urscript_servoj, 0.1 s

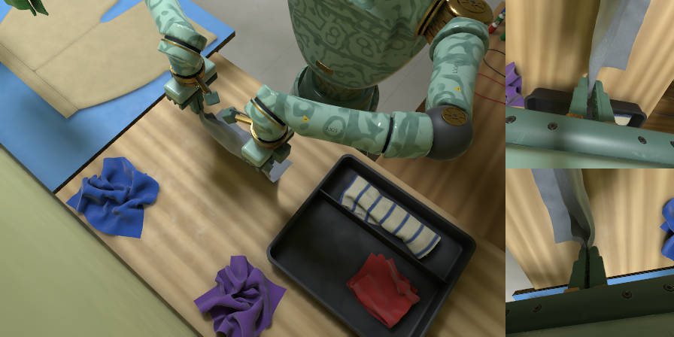R joints 107 28 -85 91 133 -118 13, 547 -115 152, -1 1 -100, 100 0 -1, 3. L joints 114 24 -96 89 134 -109 8, 550 99 150, -1 1 -100, -100 1 1, 9. Torso joints 214. Base. Camera 856 304 933, -32 -26 -91, -65 76 1
servoj([1.8660, 0.4852, -1.4885, 1.5959, 2.3228, -2.0570, 0.2337]) # right
rq_move(248) # right
servoj([1.9934, 0.4220, -1.6732, 1.5477, 2.3461, -1.8938, 0.1420]) # left
rq_move(235) # left
set_torso([0.214])
set_base([0.000, 0.000, 0.0000])

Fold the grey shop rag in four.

servoj([1.7995, 0.4507, -1.4635, 1.5012, 2.2421, -2.0435, 0.1599]) # right
rq_move(255) # right
servoj([1.9314, 0.3893, -1.6642, 1.4502, 2.2805, -1.8736, 0.0720]) # left
rq_move(243) # left
set_base([0.000, 0.000, 0.0002])
